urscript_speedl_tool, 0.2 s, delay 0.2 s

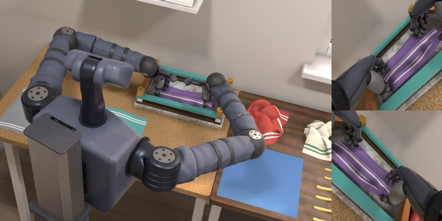R 264 1320 1454, 0 100 0, 7 0 100, 40, tips 15 18 124, 21 74 125, 4 74 125, -13 74 122, -28 76 110. L 87 1319 1502, 0 100 0, -47 0 -88, 41, tips 15 -19 125, 21 -75 125, 4 -74 125, -12 -73 122, -28 -75 109. Base. Camera 2144, 5 69 72, 100 -8 0

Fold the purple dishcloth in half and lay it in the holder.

speedl(in_tool([-0.001, -0.001, -0.031, 0.00, 0.00, 0.00]), a=5) # right
rq_move(148) # right
set_thumb([0.000, 0.000, 0.000]) # right
set_index([0.000, 0.000, 0.000]) # right
set_middle([0.000, 0.000, 0.000]) # right
set_ring([0.000, 0.000, 0.000]) # right
set_little([0.000, 0.000, 0.000]) # right
speedl(in_tool([-0.001, 0.000, -0.031, 0.00, 0.00, 0.00]), a=5) # left
rq_move(149) # left
set_thumb([0.000, 0.000, 0.000]) # left
set_index([0.000, 0.000, 0.000]) # left
set_middle([0.000, 0.000, 0.000]) # left
set_ring([0.000, 0.000, 0.000]) # left
set_little([0.000, 0.000, 0.000]) # left
set_base([0.000, 0.000, 0.00])
